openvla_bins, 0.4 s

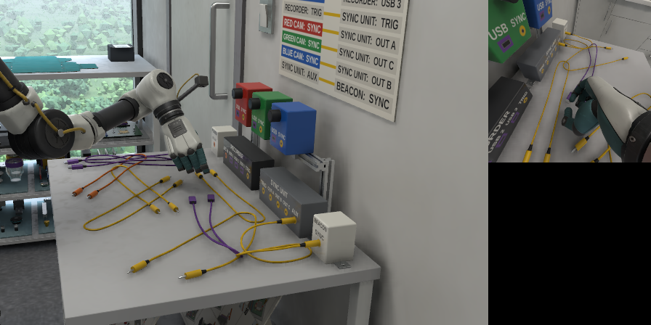R -90 19 1331, 37 79 48, 26 41 -87, 5, tips 18 33 107, 18 62 107, 6 44 74, -10 41 66, -21 39 60. Base. Camera 494, 3 -95 -31

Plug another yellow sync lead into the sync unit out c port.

130 121 137 128 97 126 19 128 127 128 128 129 129 128 128 128 128 128 128 128 128 128 128 128 128
